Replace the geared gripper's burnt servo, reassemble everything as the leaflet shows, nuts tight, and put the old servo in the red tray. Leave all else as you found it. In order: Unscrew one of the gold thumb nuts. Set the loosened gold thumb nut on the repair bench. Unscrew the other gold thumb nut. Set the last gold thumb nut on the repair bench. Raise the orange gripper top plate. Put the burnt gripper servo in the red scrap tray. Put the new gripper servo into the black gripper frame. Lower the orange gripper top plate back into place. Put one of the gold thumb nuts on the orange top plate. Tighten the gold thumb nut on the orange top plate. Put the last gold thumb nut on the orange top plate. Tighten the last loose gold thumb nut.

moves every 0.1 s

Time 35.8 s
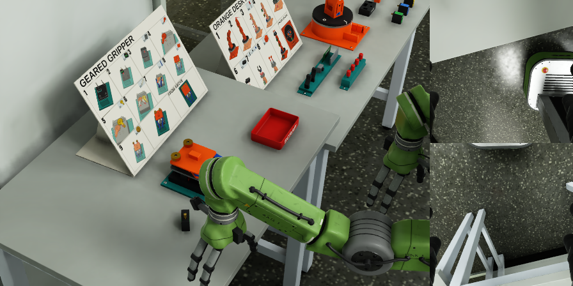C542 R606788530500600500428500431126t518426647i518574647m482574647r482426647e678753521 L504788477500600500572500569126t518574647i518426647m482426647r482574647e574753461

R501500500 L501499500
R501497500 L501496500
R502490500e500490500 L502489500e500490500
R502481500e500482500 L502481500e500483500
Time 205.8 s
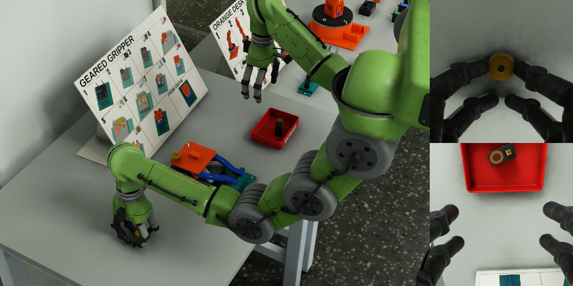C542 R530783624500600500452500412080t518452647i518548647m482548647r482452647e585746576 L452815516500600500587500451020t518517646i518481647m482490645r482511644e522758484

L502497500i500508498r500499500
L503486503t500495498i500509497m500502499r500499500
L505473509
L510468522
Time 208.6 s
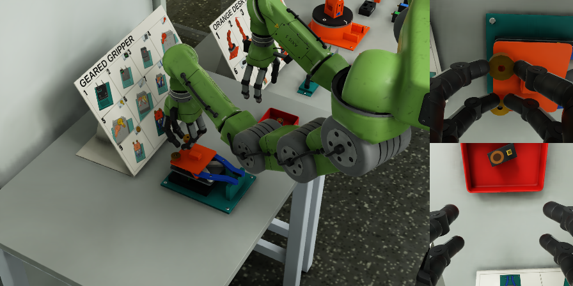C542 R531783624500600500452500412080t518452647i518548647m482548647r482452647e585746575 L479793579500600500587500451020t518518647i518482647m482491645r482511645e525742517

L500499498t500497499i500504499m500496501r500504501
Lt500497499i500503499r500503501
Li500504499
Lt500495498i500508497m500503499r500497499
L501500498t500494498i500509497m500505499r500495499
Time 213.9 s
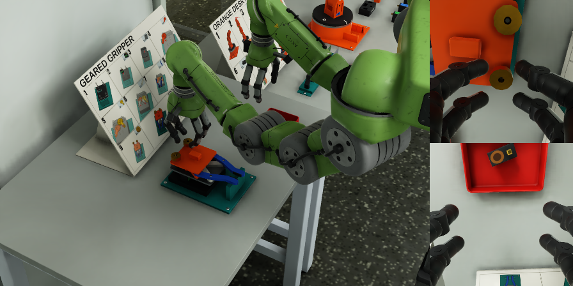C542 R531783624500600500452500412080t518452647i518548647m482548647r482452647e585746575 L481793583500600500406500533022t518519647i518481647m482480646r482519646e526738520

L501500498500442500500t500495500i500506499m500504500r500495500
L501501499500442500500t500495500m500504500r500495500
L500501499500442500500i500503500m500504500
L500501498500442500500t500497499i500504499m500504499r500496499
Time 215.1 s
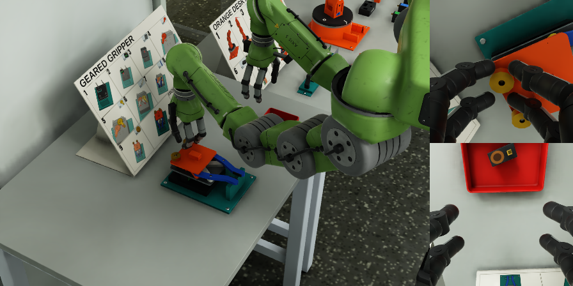C542 R531783624500600500452500412080t518452647i518548647m482548647r482452647e585746575 L481795583500600500563500422011t518514646i518486647m482486646r482514647e526740520

L501503498500478500500
L501502499t500495500i500505500m500504500r500494500
hold
L500500498500500500500i500505500m500504500r500494500
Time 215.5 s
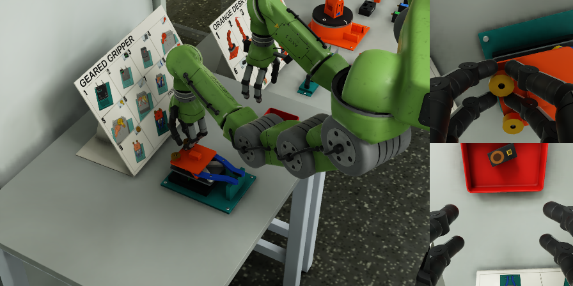C542 R531783624500600500452500412080t518452647i518548647m482548647r482452647e585746575 L481796583500600500571500430003t518509646i518490647m482489646r482510647e526740520

Lt500495500i500506499m500504500r500494499
Li500505500m500504500r500495499
Lt500501500i500505500m500504500
Lm500505500r500497500
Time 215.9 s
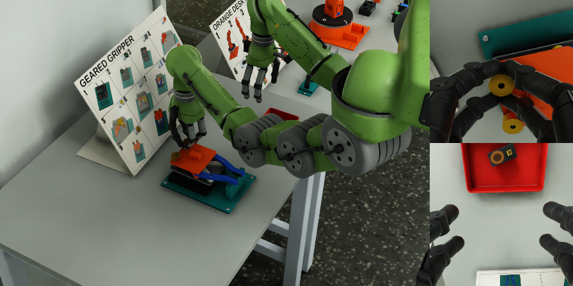C542 R531783624500600500452500412080t518452647i518548647m482548647r482452647e585746575 L481796583500600500571500430000t519508647i518493647m482492647r482507647e526740520

Lt500483491i500523487m500522488r500477487
L501499498t500468480i500540468m500540470r500459468
Lt500466477i500542463m500542464r500456462
Lt500471481i500538470m500538471r500461470
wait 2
Lr500462470
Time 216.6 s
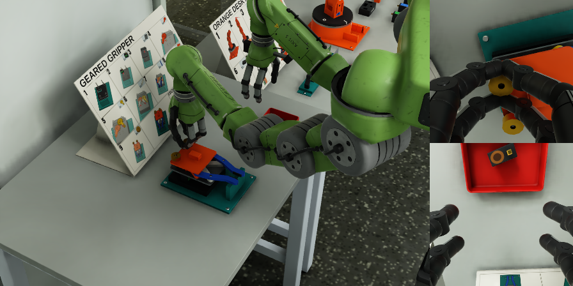C542 R531783624500600500452500412080t518452647i518548647m482548647r482452647e585746575 L481796583500600500571500430000t519505645i518496646m482495646r482504646e526740520

L501498499500504500500
L501498499500524500500
L501498498501545500500
L501499498501555500500t499470479i500540467m500539468r500460467
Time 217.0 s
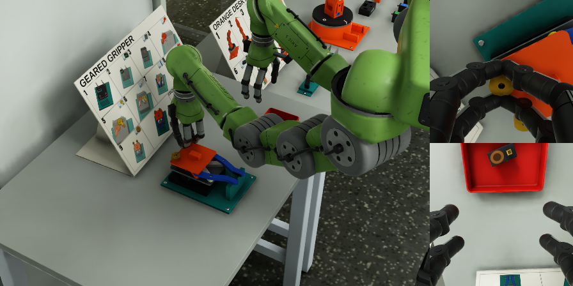C542 R531783624500600500452500412080t518452647i518548647m482548647r482452647e585746575 L481796583500600500543500410000t519505645i518496646m482495646r482504646e526740520

L501499498500557500500t499467476i500543461m500543463r500456461
L501499498500557500500t499464472i500546455m500546457r500453455
L501499498500557500500t500463470i500548452m500547454r500452452
L500498499500557500500
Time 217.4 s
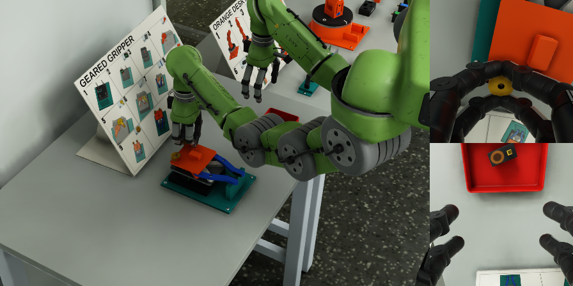C542 R531783624500600500452500412080t518452647i518548647m482548647r482452647e585746575 L481796583500600500460500408000t519504645i518496646m482495645r482504645e526740520

L501499499500557500500
L501498498501557500500
L500499498501557500500t499464471m500545456r500455455
L500499498500558500500r500454454
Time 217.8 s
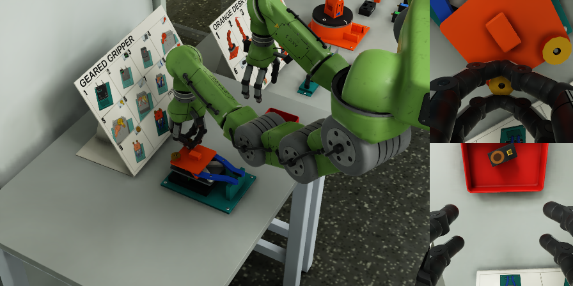C542 R531783624500600500452500412080t518452647i518548647m482548647r482452647e585746575 L481797583501600500405501470000t520502644i518496645m482496644r482502645e526739520

L501498498500558501500t498467473i500547453
L501499498500557501500
L501499498500557500500i500548452e499500500
L501499498500557500500i500548451r500453453
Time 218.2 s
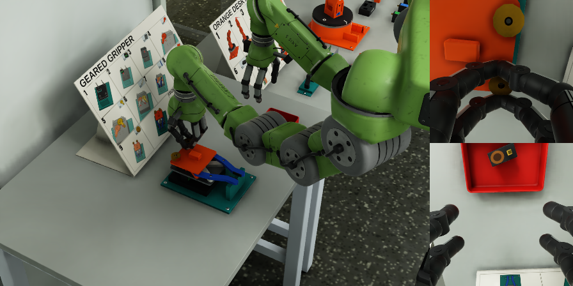C542 R531783624500600500452500412080t518452647i518548647m482548647r482452647e585746576 L481796583500600500415500553000t519501643i518495646m482496644r482503645e526739520

L500499498500557500500
L500499498500557500500
L500499498500557500500
L500500498501557500500
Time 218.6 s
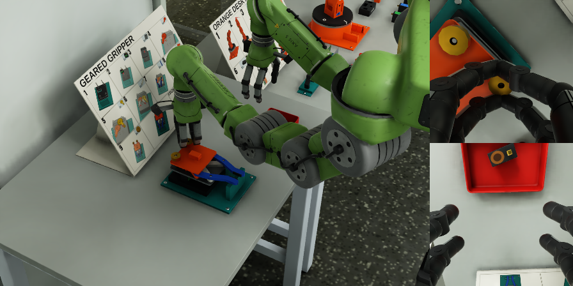C542 R531783624500600500452500412080t518452647i518548647m482548647r482452647e585746576 L481796583500600499484501599000t519500643i518494647m482496644r482504645e526738520

L500500498501557500500
L500499498500557500500i500550450
Re499499501 L500499498500558500500e499498501
L500500498500557500500
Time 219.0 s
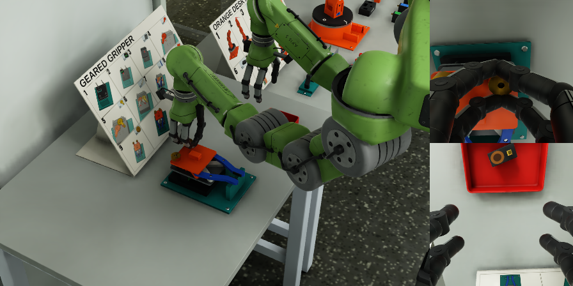C542 R531783624500600500452500412080t518452647i518548647m482548647r482452647e585746576 L481796583500600500565500576000t519500643i518493647m482496644r482504645e526737520

L500500498500553500500t499469475i500550451m500545456r500452453
L500499499500533500500t499477484i500541466m500537471r500461468
L500499499500512500500t499497497i500517489m500513492r500485491
Lt499512503i500496499m500493501r500507500
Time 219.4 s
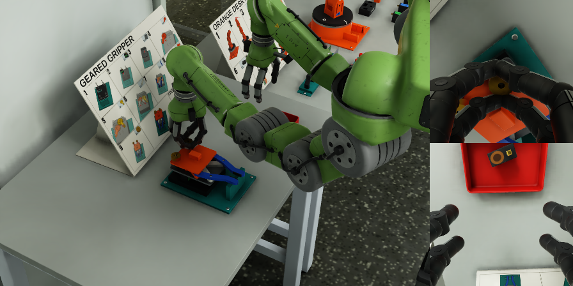C542 R531783624500600500452500412080t518452647i518548647m482548647r482452647e585746576 L481796583500600500594500535000t519499641i518494646m482496645r482505646e526736520

Lt499515505i500492500m500490502r500509501
hold
Lt500506502
hold
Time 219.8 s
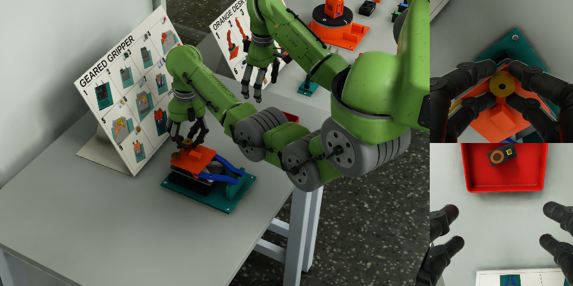C542 R530783624500600500452500412080t518452647i518548647m482548647r482452647e585746575 L481796583500600500594500535010t518513646i518487646m482487646r482513646e526736520

L501499498500496500500
L501499498501477500500
L501499498501455500500
L501499498500445500500
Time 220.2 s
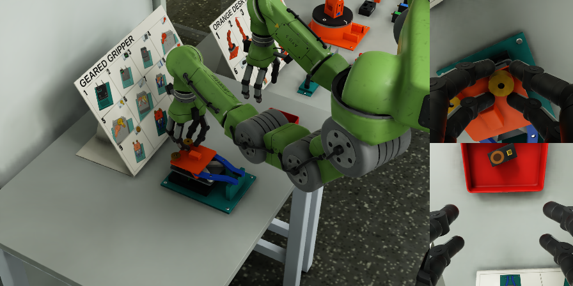C542 R531783624500600500452500412080t518452647i518548647m482548647r482452647e585746575 L481797583500600500576500564012t518514646i518486646m482486647r482514647e526737519

L500498499500443500500
L501498499500444500500
L501499498500444500500
L500498498500443500500
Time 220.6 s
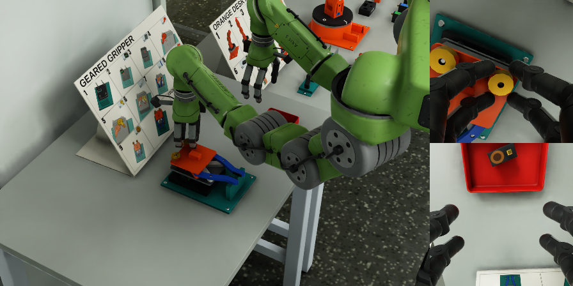C542 R531783624500600500452500412080t518452647i518548647m482548647r482452647e585746575 L481796583500600500502500600012t518514646i518486646m482486647r482514647e526738520

L500498498500443500500
L501498498500443500500
L501499498500443500500
L500499499500444500500
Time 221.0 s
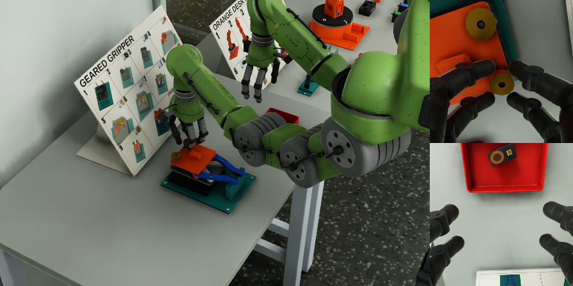C542 R531783624500600500452500412080t518452647i518548647m482548647r482452647e585746575 L481796583500600500426500567012t518514646i518486646m482486647r482514647e526739520

L500498499500444500500
L501498499500443500500
L501499498500443500500
L501499498500443500500
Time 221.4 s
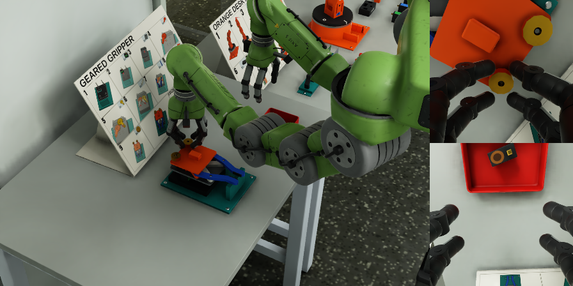C542 R531783624500600500452500412080t518452647i518548647m482548647r482452647e585746575 L481796583500600500401500488012t518514646i518486646m482486647r482514647e526740520

L500498498500444500500
L500498499500443500500
L501499499500443500500
L501499498500443500500
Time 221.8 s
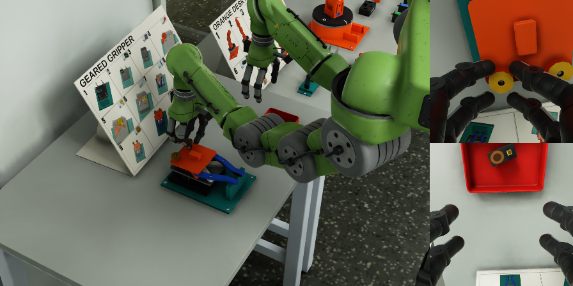C542 R531783624500600500452500412080t518452647i518548647m482548647r482452647e585746575 L481795583500600500443500418012t518514646i518486646m482486647r482514647e526740520

L501498498500444500500
L500499498500443500500
L501502498500441500500
L501502498501441500500
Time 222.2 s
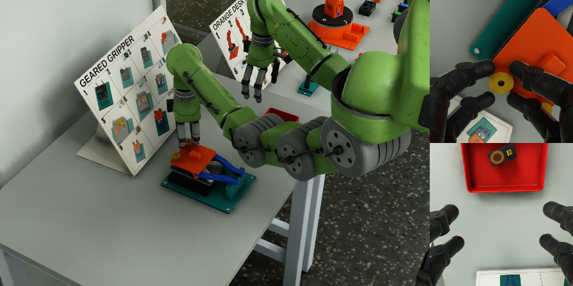C542 R531783624500600500452500412080t518452647i518548647m482548647r482452647e585746575 L481796583500600499526499403012t518514646i518486646m482486647r482514647e526740520

L501502499501445500500t500497500i500502500m500503500r500497500
L500501499500465500500t500495500i500504500m500505500r500495500
L500499498500487500500m500505500r500495500
Lt500495500i500504500m500505500r500495500
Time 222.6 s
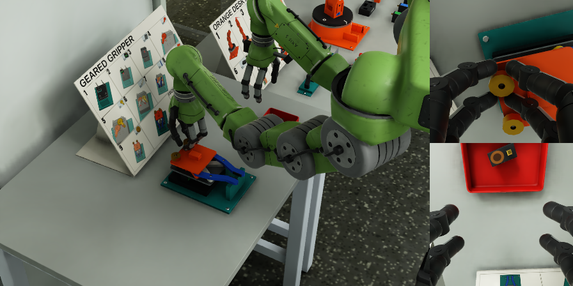C542 R531783624500600500452500412080t518452647i518548647m482548647r482452647e585746575 L481796583500600500572500430005t518510646i518489646m482490647r482510647e526741520

Lt500495500i500504500m500505500r500495500
Lt500495500i500504500m500505500r500495500
Lt500500499i500505500
Lt500492496i500510495m500512494r500489494
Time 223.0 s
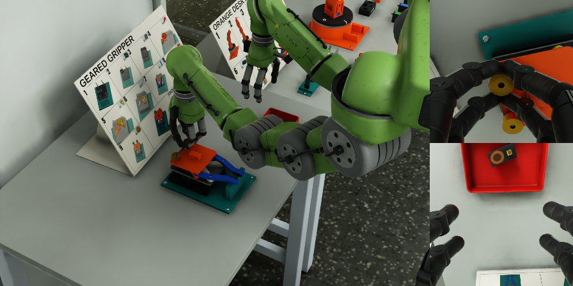C542 R531783624500600500452500412080t518452647i518548647m482548647r482452647e585746575 L481796583500600500571500430000t518507647i518492647m482493648r482507648e526741520

Lt500477486i500531480m500533478r500467478
Lt500465474i500545459m500547457r500453457
Lt500468477i500540466m500543463r500457464
Lt500472481i500536472m500539469r500462470
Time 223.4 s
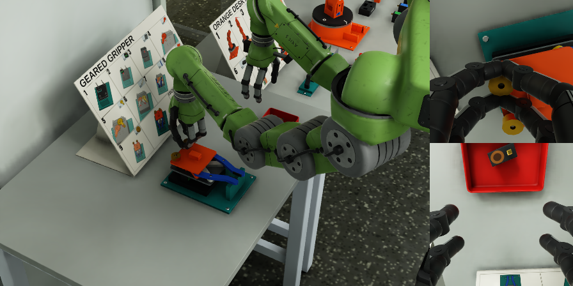C542 R531783624500600500452500412080t518452647i518548647m482548647r482452647e585746575 L481797583500600500571500430000t519504645i518495645m482495646r482504645e526741520

Lt499473482i500536473m500539470
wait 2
L500499499500524500500t500473482
L500499499500548500500
L501499498500556500500t500471480i500538470m500540468r500462469
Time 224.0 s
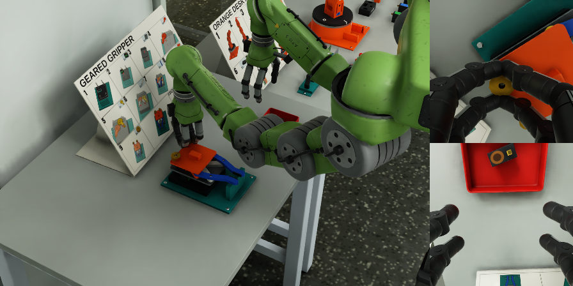C542 R531783624500600500452500412080t518452647i518548647m482548647r482452647e585746575 L481797583500600500533500406000t519504645i518496644m482496646r482502645e526740520

L501499498500556500500t499468476i500542464m500544461r500458463
L501499498500557500500t499467473i500543459m500547455r500455457
L501499498501557500500t499465471i500545457m500548452r500455455
L501499498501558500500
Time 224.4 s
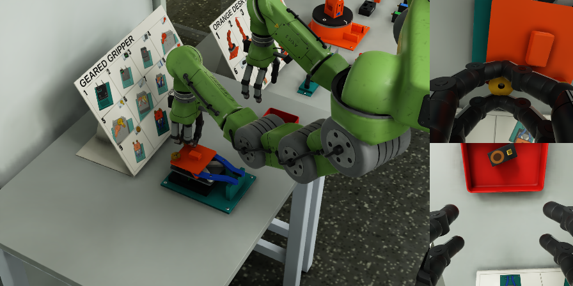C542 R531783624500600500452500412080t518452647i518548647m482548647r482452647e585746575 L481797583500600500451500413000t519503645i518496644m482496646r482502644e526740520

L501499498500558500500
L501498499500558500500t499466472
L501499499500557500500
L501499498500557500500
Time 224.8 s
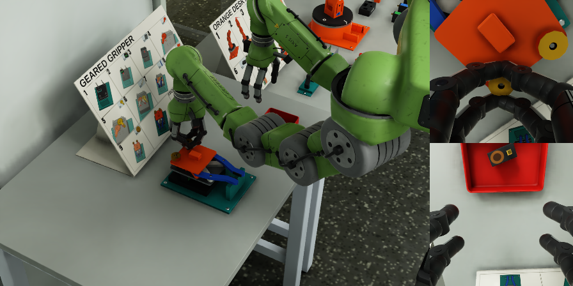C542 R531783624500600500452500412080t518452647i518548647m482548647r482452647e585746575 L481797583500600500402500480000t519503645i518497643m482495646r482502644e526740520

L501499498500557501500
L501499498500557500500m500549451
L501499498500557500500
L500499498501557500500
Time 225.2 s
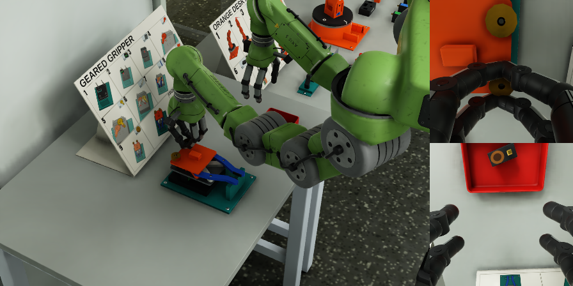C542 R531783624500600500452500412080t518452647i518548647m482548647r482452647e585746575 L481797583500600500421500561000t519503645i518498643m482494647r482502644e526738520

L500498499501558500500i500543459
L501499499500558500500m500550450
L501499499500557500500
L501498498500557500500
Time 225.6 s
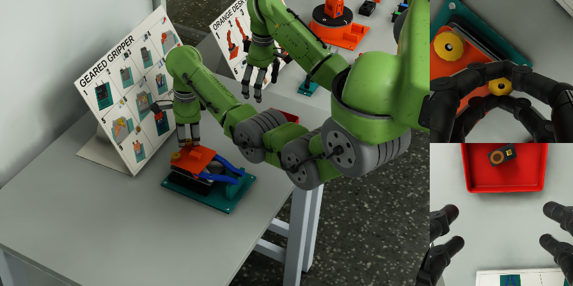C542 R531783624500600500452500412080t518452647i518548647m482548647r482452647e585746575 L481797583500600500495501600000t519504645i518498643m482494647r482502644e526737520

L500499498501557500500
L501499499501557500500t500464471
L501498498500557500500
L500499498500557500500
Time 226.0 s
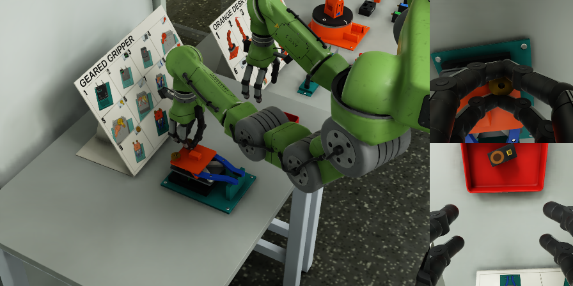C542 R531783624500600500452500412080t518452647i518548647m482548647r482452647e585746575 L481797583500600499572500569000t519505646i518498643m482494647r482502644e526735520

L500499499501554500500t499464471i500543460m500549451r500455456
L501499498501534500500t499472480i500534474m500541467r500464471
Lt499492494i500511494m500516489r500488492
Lt500507500i500491503m500495499r500509502
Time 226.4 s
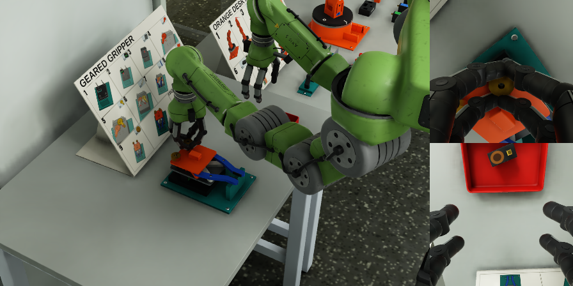C542 R531783624500600500452500412080t518452647i518548647m482548647r482452647e585746575 L481797583500600500594500535000t519508646i518498643m482493646r482503644e526734519

L500499499500500500500t500507501i500488504m500493500r500512503
Lr500510503
L501499498t500503501r500507502
Li500497500
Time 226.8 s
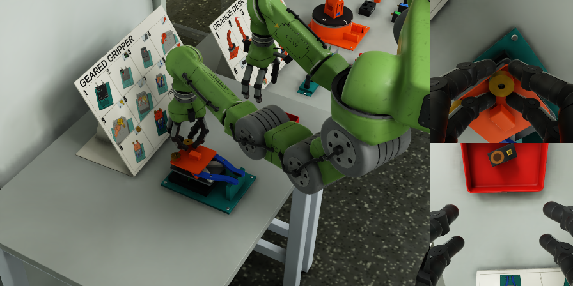C542 R531783624500600500452500412080t518452647i518548647m482548647r482452647e585746575 L481797583500600500594500535011t519514647i518487647m482487647r482513647e526734520

L501499498500496500500
L500499498500476500500m500499500
L500499499500455500500
L501498499500446500500
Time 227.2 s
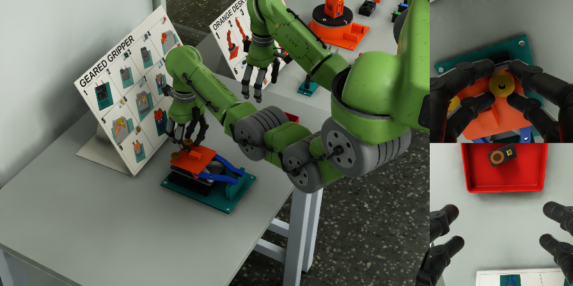C542 R531783624500600500452500412080t518452647i518548647m482548647r482452647e585746575 L481797583500600500569500572012t519514647i518486646m482486647r482514647e526735520

L501498498500444500500
L501498498500443500500
L501499498500443500500
L500499499500443500500
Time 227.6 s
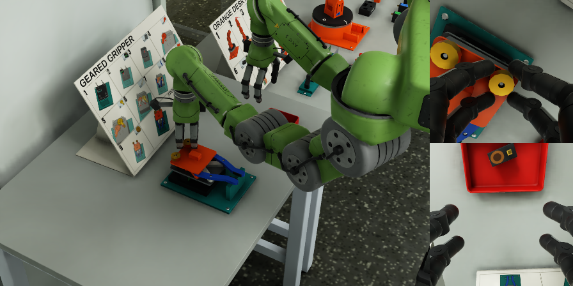C542 R531783624500600500452500412080t518452647i518548647m482548647r482452647e585746575 L481796583500600500491500600012t519514647i518486646m482486647r482514647e526737520

L501498499500443500500
L501498498500444500500
L501499498500444500500
L500499498500443500500
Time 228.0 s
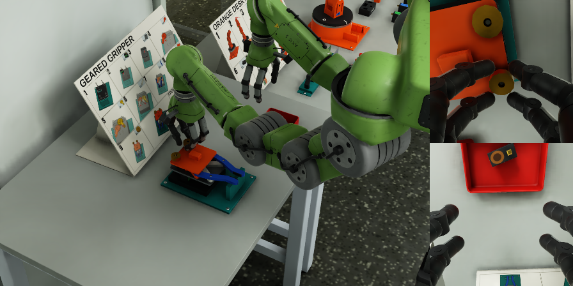C542 R531783624500600500452500412080t518452647i518548647m482548647r482452647e585746575 L481796583500600500419500559012t519514647i518486646m482486647r482514647e526738519

L500498499500443500500
L500498499500443500500
L501499498500444500500
L501499498500444500500
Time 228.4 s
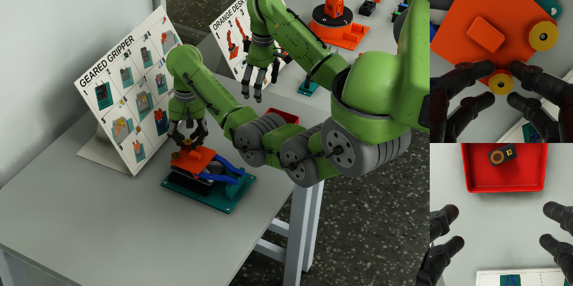C542 R531783624500600500452500412080t518452647i518548647m482548647r482452647e585746575 L481796583500600500402500478012t519514647i518486646m482486647r482514647e526739520

L501498499500443500500
L501498498500443500500
L500498498500444500500
L500499498500444499500
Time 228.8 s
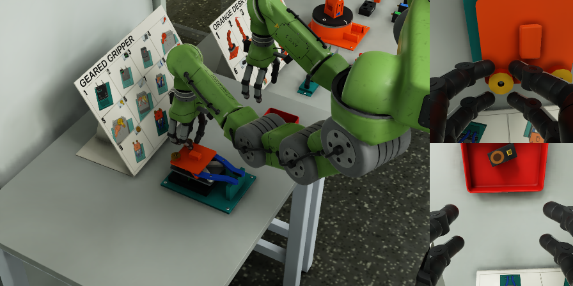C542 R531783624500600500452500412080t518452647i518548647m482548647r482452647e585746575 L481795583500600500452500412012t519514647i518486646m482486647r482514647e526740520

L500499499500444500500
L501500498500442500500
L501501498501441500500
L501502498500441500500
